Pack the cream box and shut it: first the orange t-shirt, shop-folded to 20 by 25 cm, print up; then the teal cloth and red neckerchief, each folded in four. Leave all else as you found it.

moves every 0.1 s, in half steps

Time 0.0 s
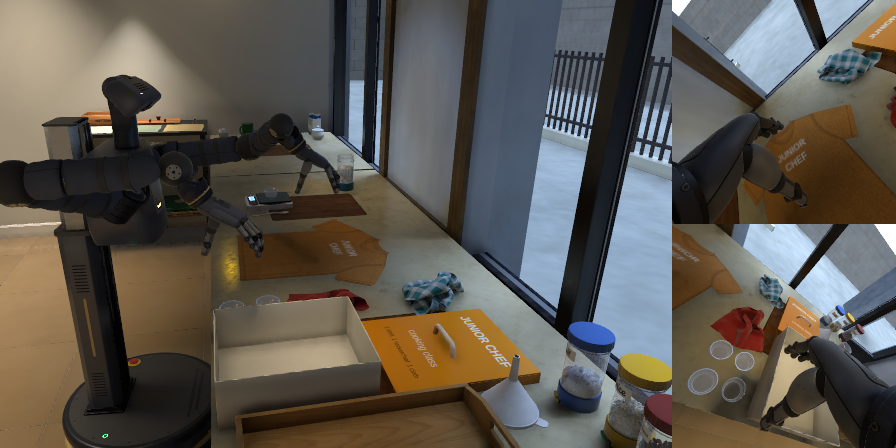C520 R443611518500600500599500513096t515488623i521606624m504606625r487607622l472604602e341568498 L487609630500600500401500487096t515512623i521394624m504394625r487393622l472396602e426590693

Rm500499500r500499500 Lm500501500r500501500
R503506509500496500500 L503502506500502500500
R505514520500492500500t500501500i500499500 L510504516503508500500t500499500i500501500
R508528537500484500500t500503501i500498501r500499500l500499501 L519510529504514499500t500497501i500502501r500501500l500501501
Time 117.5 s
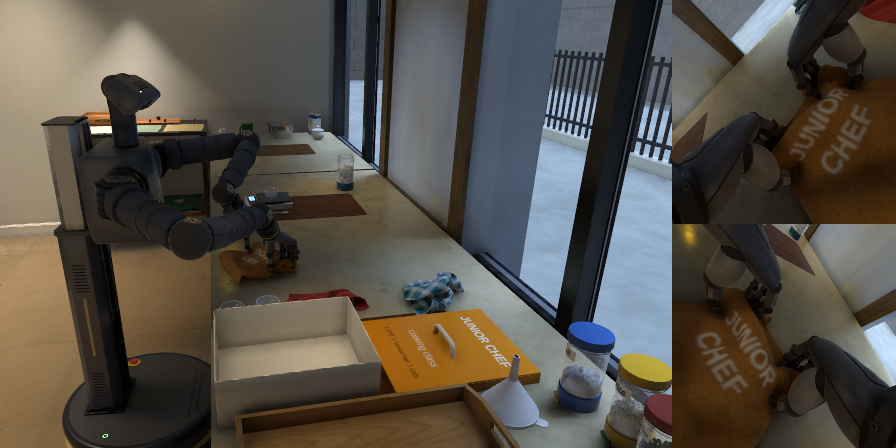C520 R458665613500600499549501587040t515517625i521573626m504570625r487564622l472572610e421604517 L439665641500600500401500485040t515482625i522426626m504428625r488433622l473433609e421592714

Rt500506500i500493500m500495500r500494499l500495500 Lt500493500i499506500m500504501r500505500l500505500
Rt500507500i500492499m500495500r500494499l500495500 Lt500493499m500505500r500505500l500506500
Rt500508500i500491499m500495500r500494500l500494500 Lt500492500i500507500m500506500r500505500l500505500
Rt500508499i499492499m500495500r500495500l500494500 L497510503t500492500i500507500r500506500l500506500
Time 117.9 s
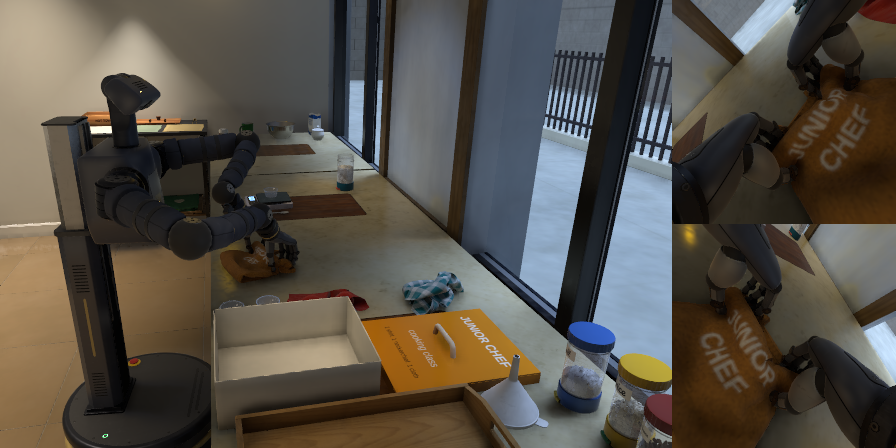C520 R458665613500600499549501587029t515521625i522566626m504565625r487557622l472566610e421604517 L439665641500600500401500485030t515476625i521431626m505433625r488439622l472440609e421592714

Rt500508500i499493500m500495500r500495500l500494500 Lt500493500i500507500m499505500r500506500l500506500
R503510497t500509500i500493500m500495500r500494499l500494500 Lt500492499i500508499m499506500r500506500l500506500
Rt500508499i500492499m500494499r500494500l500494500 Lt500491499i500509499r500507499l500506500
R502510496t500504499m500494500r500494500l501494500 L498512504t500495499i499505499m500506500r500507499l500505500
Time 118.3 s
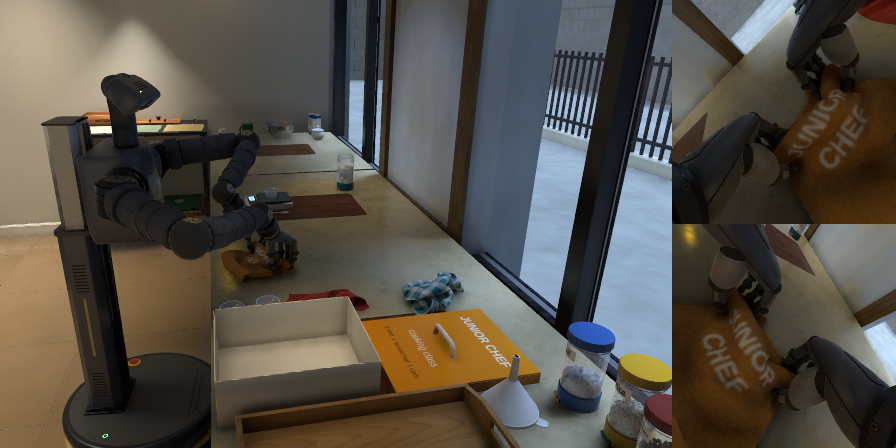C520 R458664613500600499549501587021t515526626i521563627m504561626r487552622l472559610e421604517 L439665641500600500401500486022t515473625i522435626m504437626r487444622l472447610e421592714

Ri499496499m500494500l501494500 Li499503499m500506499r500507499
Rm500494500l500494500 Lm500504500r500506499
Rm500493499l500494499 Lt500488497i500507498m500502498r500498499l501493500
Rt500508499i500494499m500498499r501503499l500500499 L497512503t501481495i500510497m501503498
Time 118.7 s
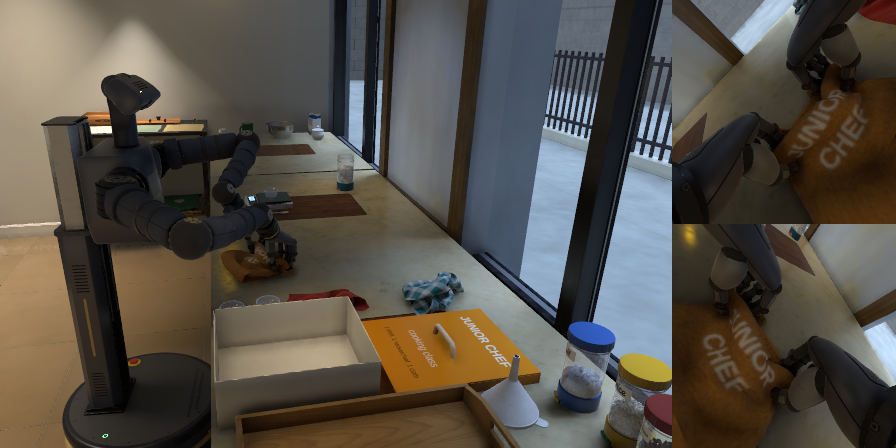C520 R458664613500600499549501587018t515526625i521561626m504556626r487547622l472552610e421604517 L439665641500600500401500486020t516473625i521437626m504440626r487450622l472451610e421592714

Rt500515497i500491498m500496498 Lt501477493i499513497m501504498
Rt501521494i499488496m500495497r500502499l500502500
Rt501522493i499487495m500493497r500499500 Li499511497
Rl500498500
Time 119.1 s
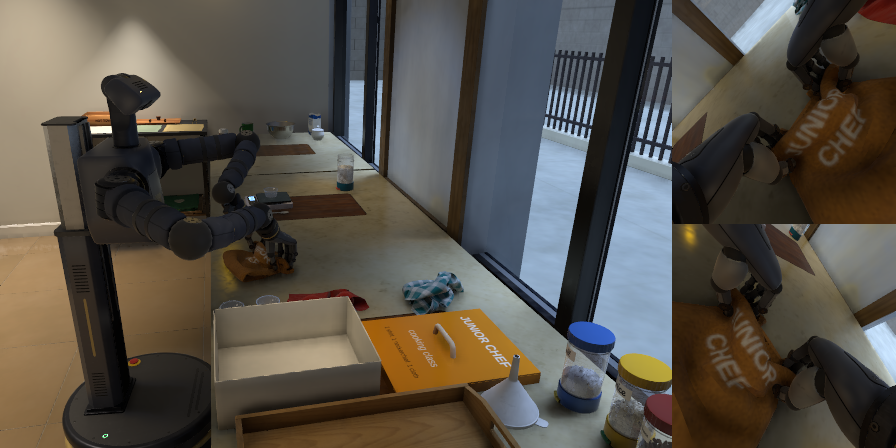C520 R458665613500600499549501587010t515532624i521557626m504555626r487550622l472551609e421604517 L439665641500600500401500485012t516466624i521439626m504440625r487445621l473443610e421592714

Lm500505498
R503510494
hold
R502512496
hold
R502510496 L497514503
hold
L496512504
hold
L498512504
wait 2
R503508494 L497508503
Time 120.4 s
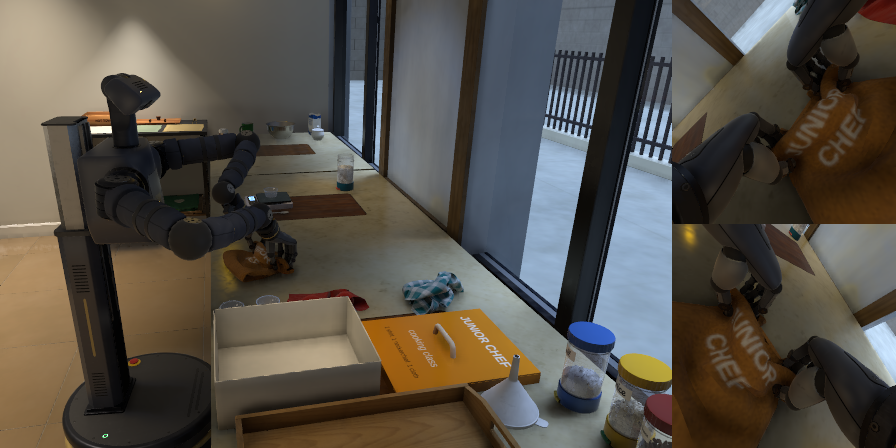C520 R458665613500600499549501587009t515532624i521557626m504555626r487550622l472550609e421604517 L439665641500600500401500485012t516466624i522439626m504440625r487445621l473443610e421592714

R503504494 L497506503
R502498496 L497500503
R502492496 L497494503
R503486497 L498486504
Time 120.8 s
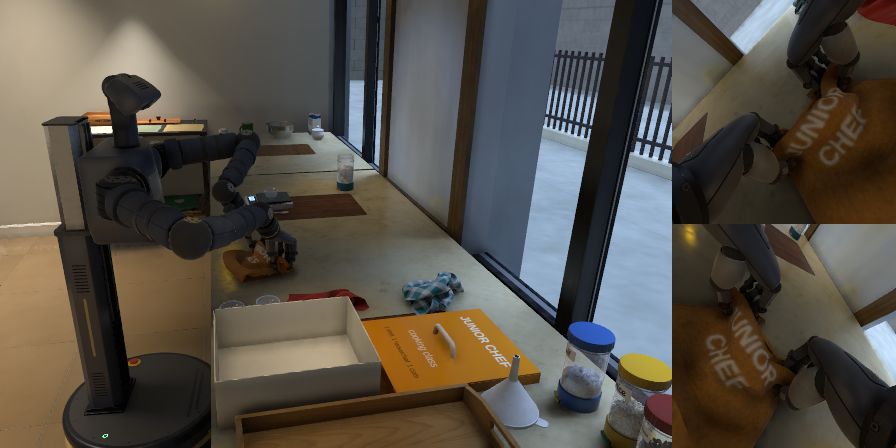C520 R458663612499600499549501587009t515532624i521557626m504555626r487550622l472550609e421604517 L439663641499600500401499485011t516466624i521439626m504440625r487445621l473443610e421591714

R501478499 L498480504
R501470499 L499472501
R501466499 L499468501
R500464497 L499464501
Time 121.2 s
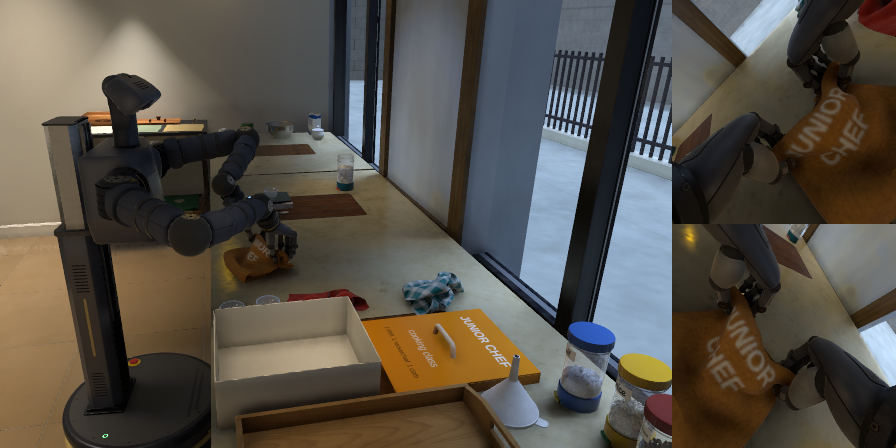C520 R458657612499600499549502587009t515532624i521557626m504555626r487550622l472550609e421602517 L438657641498600500401498485010t516465624i521439626m504440625r487445622l473443610e420588715

R500464497 L499466501
R501468499 L499470501
R501474499 L499476501e496482501
L500486500e497484500
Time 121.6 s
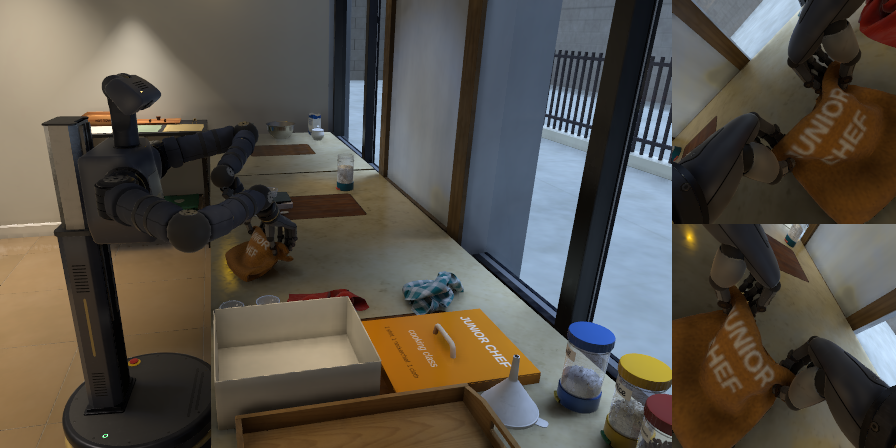C520 R458651612499600499549502587009t515532624i521557626m504555626r487550622l472550609e420599516 L438651641499600500401499485010t516465624i521439626m504440625r487445622l473443610e419584716

R501494499 L500496500
hold
hold
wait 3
R500490497 L499490501
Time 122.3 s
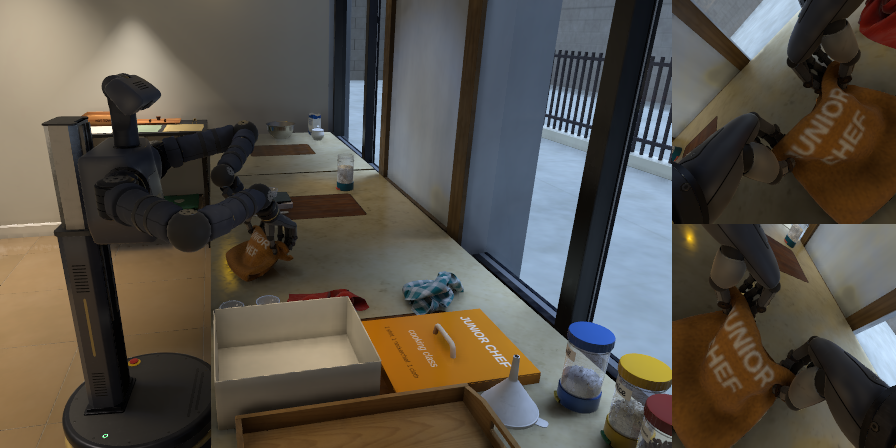C520 R458651612499600499549502587009t515532624i521557626m504555626r487550622l472550609e420599516 L438651641498600500401498485010t516465624i521439626m504440625r487445622l473443610e419583716

R497478497 L496478501
R497462497 L494464500
R496452496 L493454498
R496444496e496470498 L492444497
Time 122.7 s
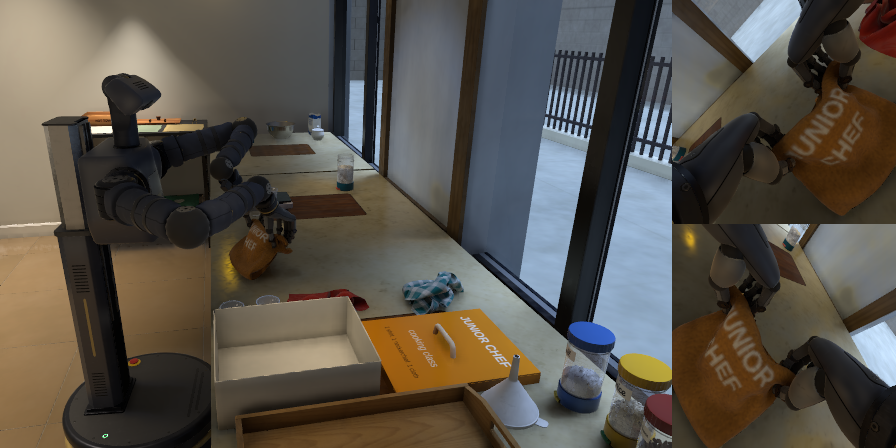C520 R457644612499600499549501587009t515532624i521557626m504555626r487550622l472550609e420596516 L438644641499600500401499485010t516465624i521439626m504440625r487445622l473443610e418580717

R494440494 L492438497e487462501
R496434493 L494436497e487460504
R497434491 L497436497e487464501
R500436492 L499440496e487468501
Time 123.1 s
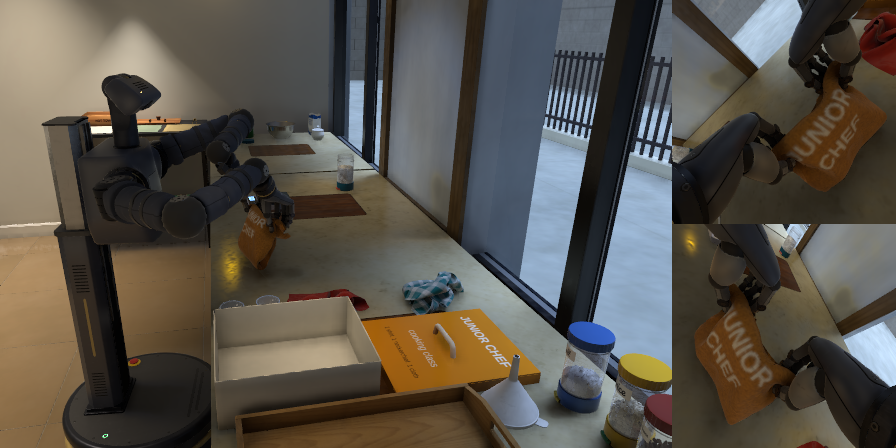C520 R456631611500600499549501587009t515532624i521557626m504555626r487550622l472550609e419590515 L436631640499600500401499485010t516465624i521439626m504440625r487445622l473443610e415572717

R503436489500502500500 L502440493e489468497
R505436487 L502438490
R503436483 L502438487500502500500
R503436480499502501500 L505438485
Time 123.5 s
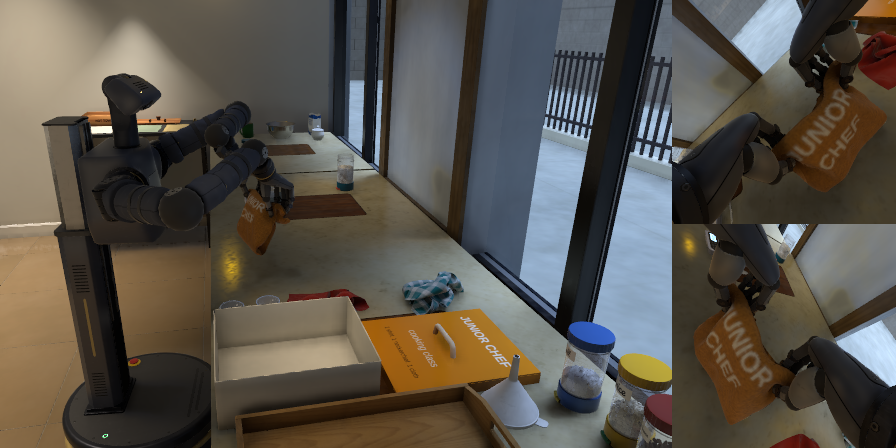C520 R457619609499600499550501587009t515532624i521557626m504555626r487550622l472550609e418586515 L437619638499600500401499485010t516465624i521439626m504440625r487445622l473443610e413565715

R505436479 L505438485
R503438480 L503440483
R503438480 L503440483499502501500
R505436479499502499500 L503440483
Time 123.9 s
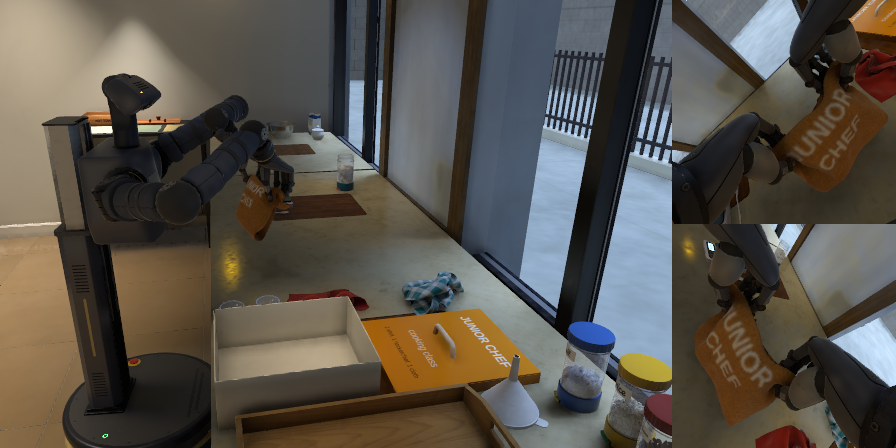C520 R457606605499600499550502586009t515532624i521557626m504555626r487550622l472550609e416582515 L438606635498600500401498486010t516465624i521439626m504440625r487445622l473443610e411560712

R503438477 L503440480500502500500e489468480
R502442479 L503446480
R502450479 L502450482
R503460483500502500500 L502462487
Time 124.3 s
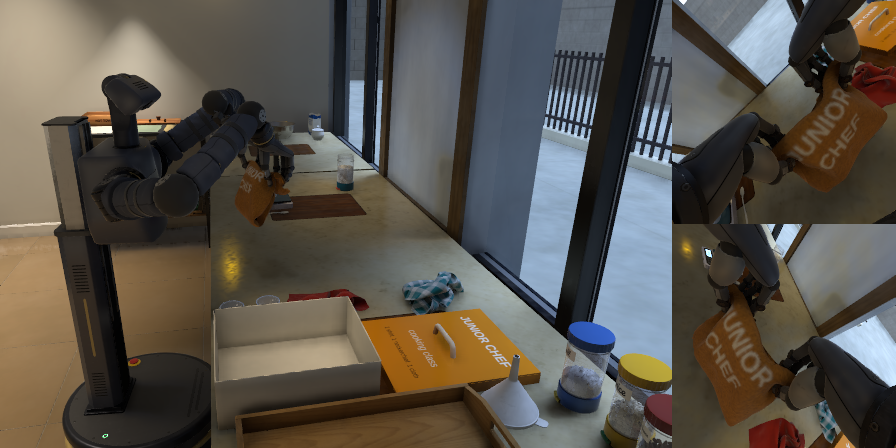C520 R458593600499600499551502586009t515532624i521557626m504555626r487550622l472550609e416578515 L438593630498600500401498488010t516465624i521439626m504440625r487445622l473443610e409554708

R502472487 L502474490
R502484493 L502486496
hold
hold
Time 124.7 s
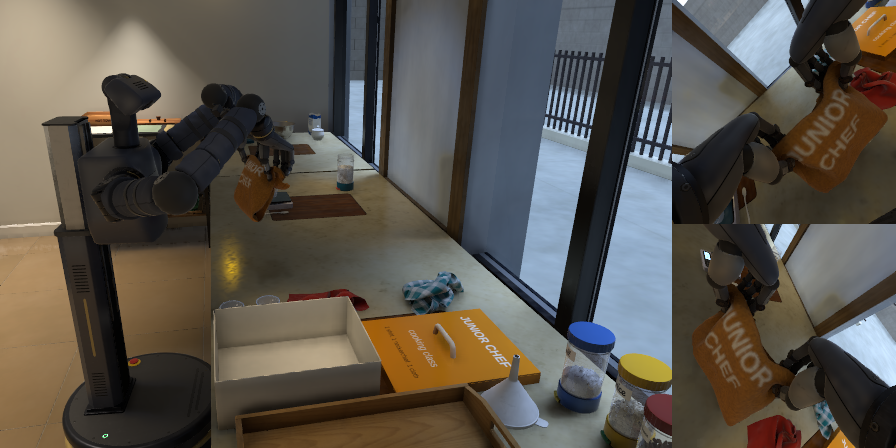C520 R458589599499600499552502585009t515532624i521557626m504555626r487550622l472550609e415577515 L438589629498600500401498488010t516465624i521439626m504440625r487445622l473443610e409552706

hold
hold
hold
hold
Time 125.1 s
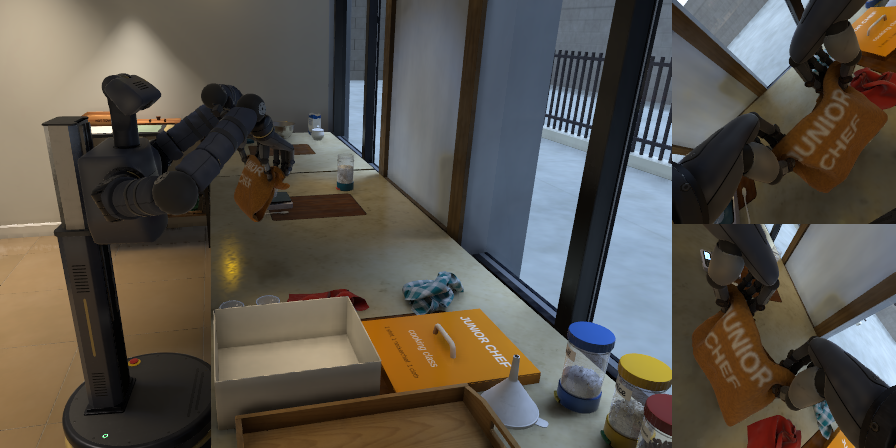C520 R458589599499600499552502585009t515532624i521557626m504555626r487550622l472550609e415577515 L439589629498600500401498488010t516465624i521439626m504440625r487445622l473443610e409552706

hold
hold
hold
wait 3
B500500496
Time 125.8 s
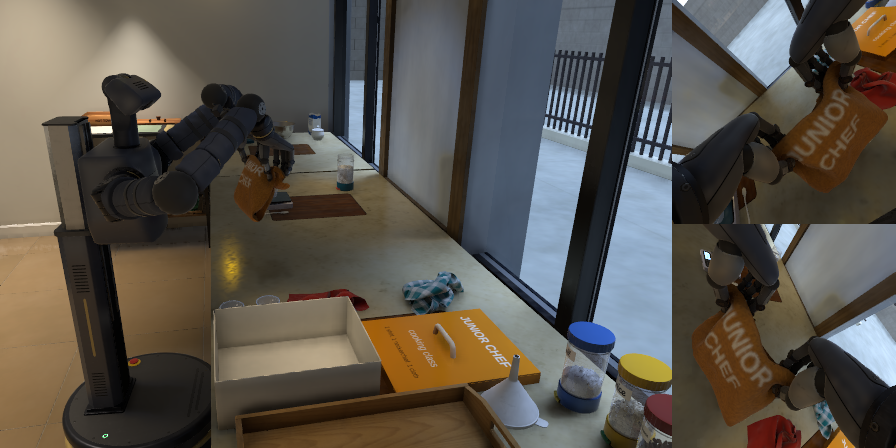C520 R458589599499600499552502585009t515532624i521557626m504555626r487550622l472550609e415577515 L439589629498600500401498488010t516465624i521439626m504440625r487445622l473443610e409552706

B500500489
B500500481
B500500474
R499498496 B500500468
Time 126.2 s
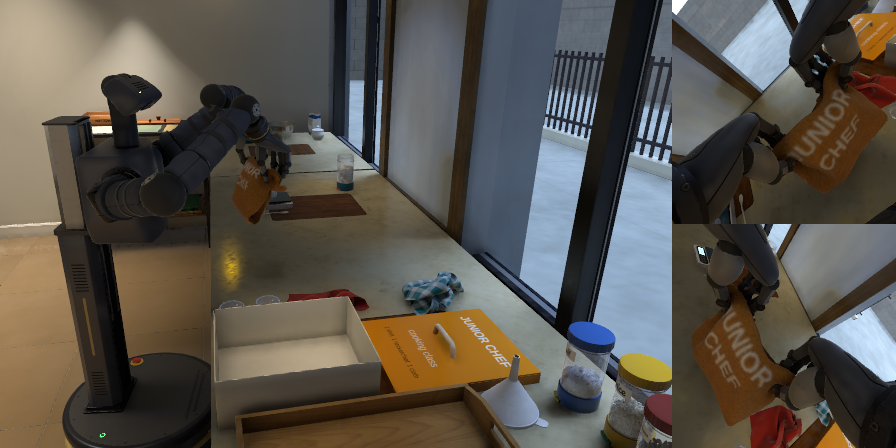C520 R456589592499600499557502582009t515532624i521557626m504555626r487550622l472550609e410577511 L439589622498600500400498494010t516465624i521439626m504440625r487445622l473443610e413552702

B500500461
L500502500 B500500455
B500500448
R500500494 B500500443
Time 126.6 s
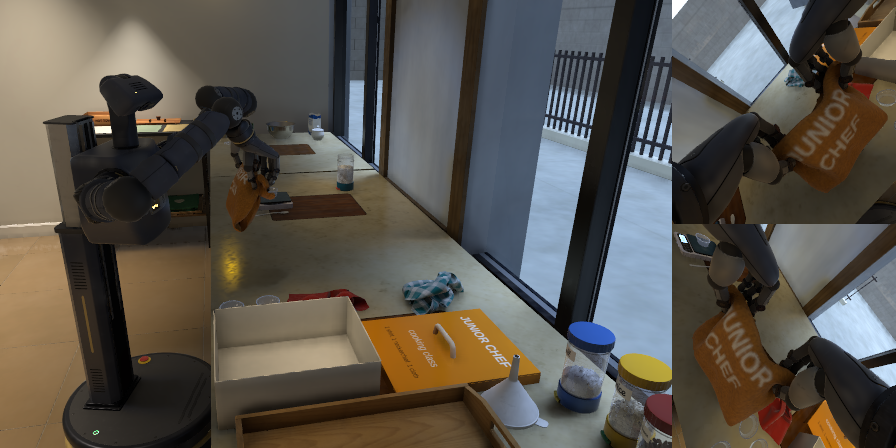C520 R450589575499600499568502573009t515532624i521557626m504555626r487551622l472550609e394577503 L437589608498600500400498508010t516465624i521439626m504440625r487445622l473443610e422552691

B500500438
L500500500 B500500433
L500500500 B500500428
B500500425
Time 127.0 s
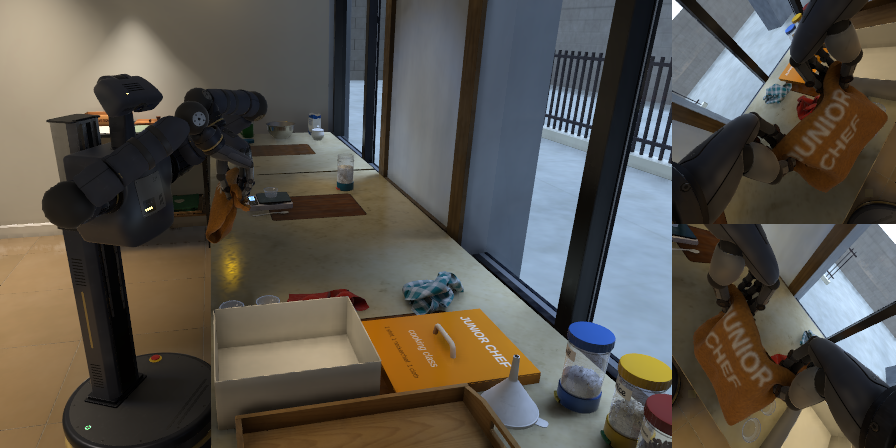C520 R439589555498600499580502560009t514532624i521557626m504555626r487551622l472550609e369577493 L432589590498600500403498525010t517465624i521439626m504440625r487445622l473443610e434552672

B500500422
L500500500500502500500 B500500419
R499498499 B500500417
B500500415
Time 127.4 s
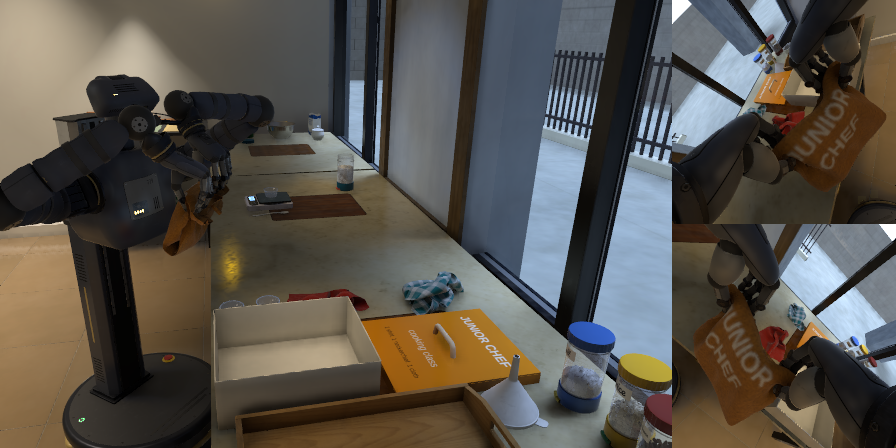C520 R420589532498600500592502540009t514532624i521557626m504555626r487551623l472550609e336577489 L421589567498600501412498548010t517465624i521439626m504441625r487445622l473443610e442553648

B500500414
Lm500504499 B500500414
B500500415
B500500415
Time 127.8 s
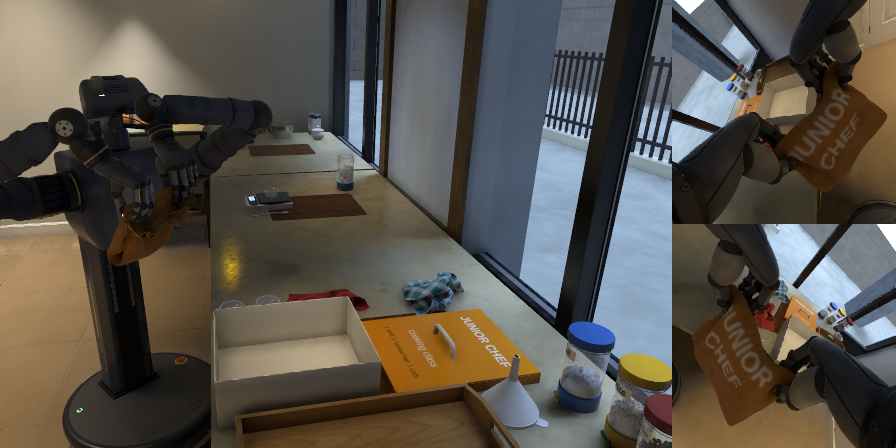C520 R390589512498600500599502512009t514532624i521557626m504555626r487551623l472550609e302577493 L401589545498600501430498571010t518464624i521439626m504441625r487445622l473443610e444553620

Lt499485495i499511496l500501500 B500500417
B500500419
B500500422
L501502501t499485495 B500500425
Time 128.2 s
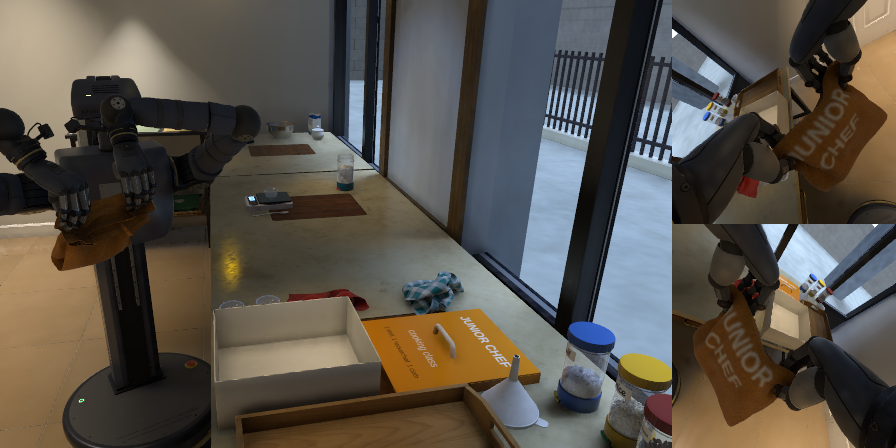C520 R365589503498600500600502491009t513532624i521557626m504555626r487551623l472550609e271577504 L383589533499600502446498584009t518464624i521439626m504441625r487445621l473444610e440553593

B500500430
B500500434
B500500439
Li500512496 B500500445
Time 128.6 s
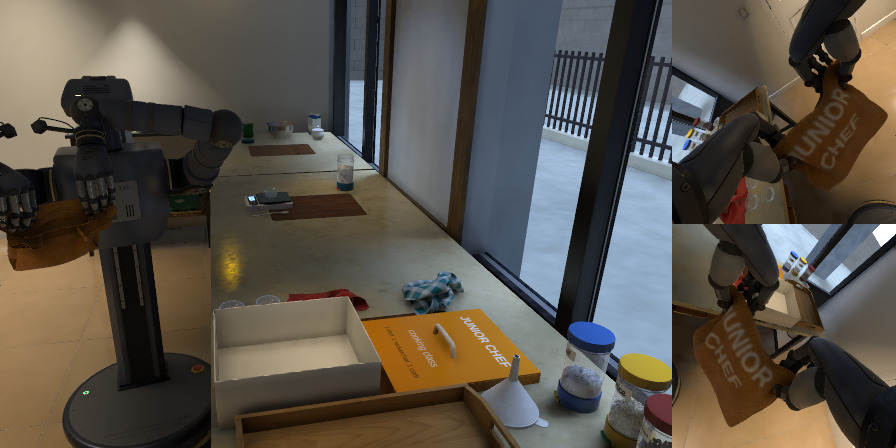C520 R337589499499600501595502469009t513532624i521557626m504555626r487551623l472550609e248577519 L361589525499600502466498594009t519463624i521438626m504441625r487445621l473444610e431553573

B500500451
B500500457
R503500500 B500500463
L503500500 B500500469
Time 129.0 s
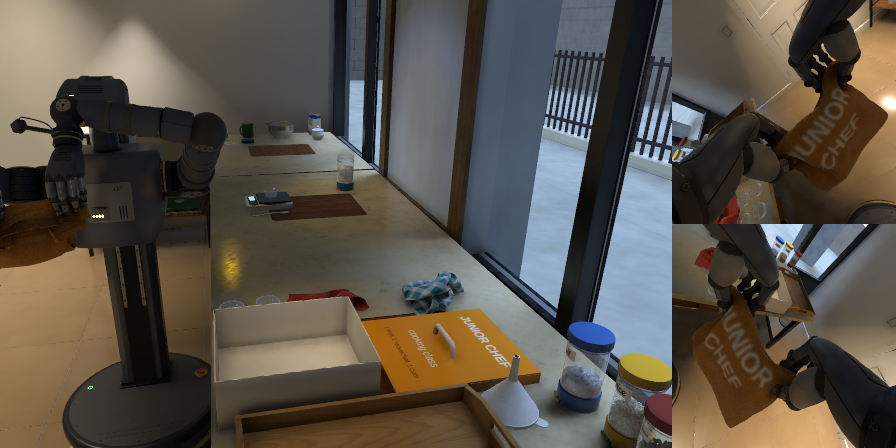C520 R322589500499600501591502458009t513532624i521557626m504555626r487551623l472550609e235577532 L349589522499600502478498597009t519464624i521439626m504441625r487445621l473444610e423553561

L504500499500498500500 B500500476
B500500484
R501498499 L506502500 B500500492
B502500497
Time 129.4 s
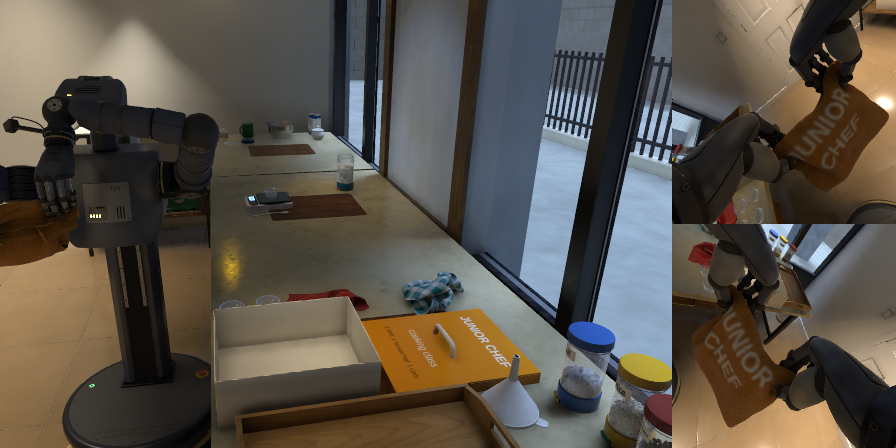C520 R317589500499600501589502454009t513532624i521557626m504555626r487551623l472550609e230577537 L345589522499600502481498598009t519463624i521439626m504441625r487445621l473444610e420553556

L503502500 B508500500
B518500501
B529500501
B539500500
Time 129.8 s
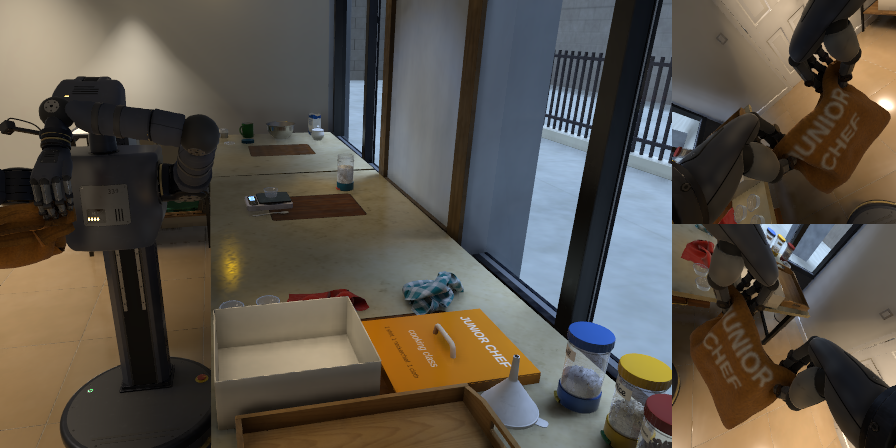C520 R318589492499600501589501454009t513532624i521557626m504555626r487551623l472550609e232577530 L347589513499600502481498598009t519463624i521439626m504441625r487445621l473444610e422553549

B547500500
B554500500
B560500500
B565500500
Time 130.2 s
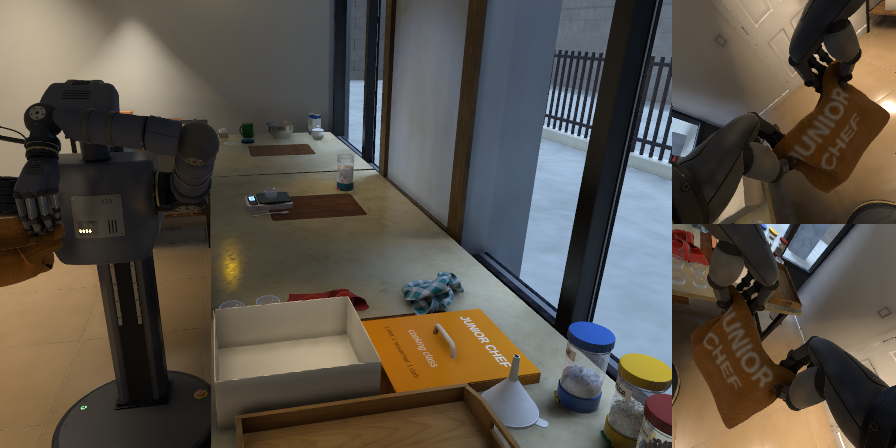C520 R323589468499600501589502454009t513532624i521557626m504555626r487551623l472550609e236577508 L351589490499600502481498598009t519463624i521439626m504441625r487445621l473444610e426553527

B568500500
B569500500
B568500500
B566500500
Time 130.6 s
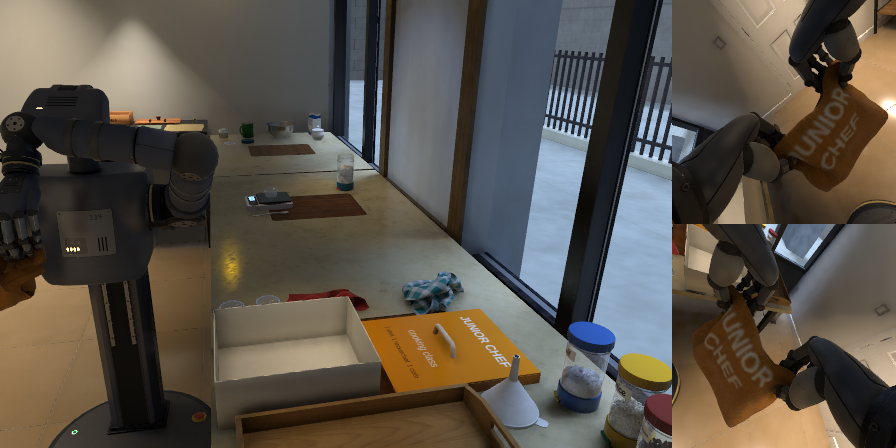C520 R328589443498600501589502454009t513532624i521557626m504555626r487551623l472550609e242577479 L357589464499600502481498598009t519463624i521439626m504441625r487445621l473444610e432553499

B563500500
B558500500
B551500500
B543500500
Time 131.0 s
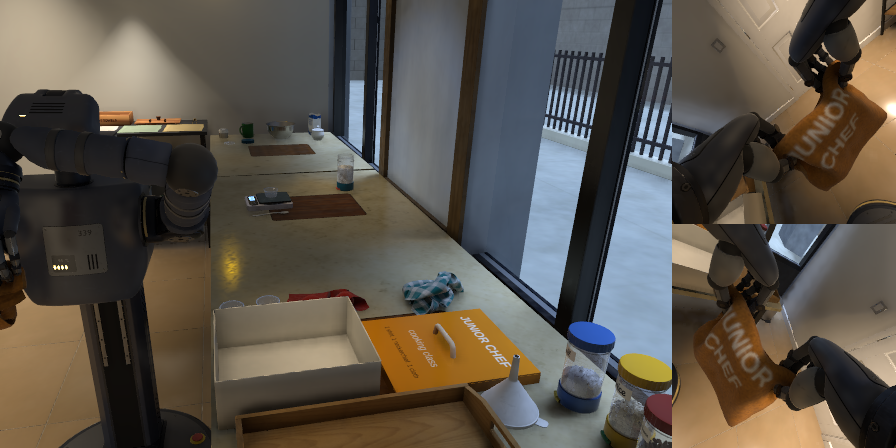C520 R334589415498600501589502454009t513532624i521557626m504555626r487551623l472550609e247577455 L362589437499600502481497598009t519463624i521439626m504441625r487445621l473444610e437553474

B535500500
B525500500
B514500500
B505500502
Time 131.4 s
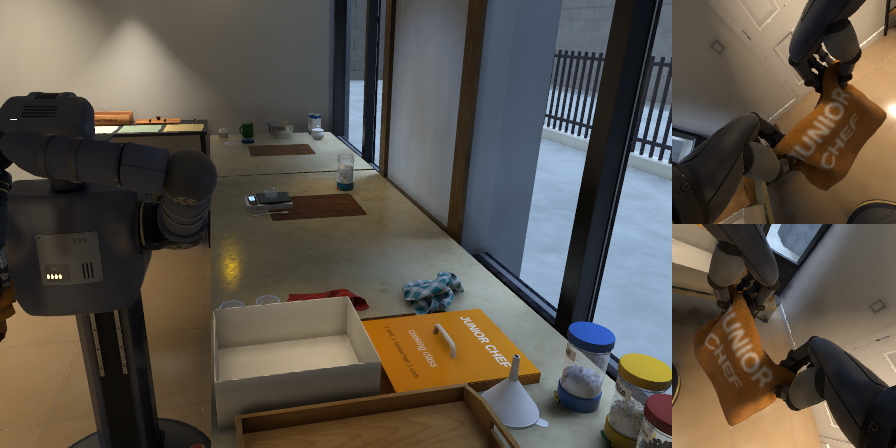C520 R336589406498600501589502454009t513532624i521557626m504555626r487551623l472550609e249577444 L364589428499600503481497598009t519463624i521439626m504441625r487445621l473444610e439553463

B500500507
B499500515
B499500524
R503502497 L504502496 B500500533
